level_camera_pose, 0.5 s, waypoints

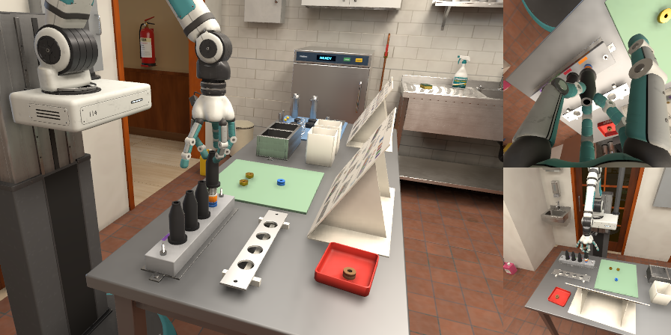R -85 310 877, -1 100 -4, 94 -1 -33, 21, tips 0 -17 146, 92 -30 144, 11 15 146, -11 15 147, -89 -29 145. Base. Camera 1348, 1 36 93, 100 -4 0
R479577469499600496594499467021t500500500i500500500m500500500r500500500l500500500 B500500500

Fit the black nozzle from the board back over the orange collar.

R479588469499600496594500467006t500516491i498500501m491490493r510485491
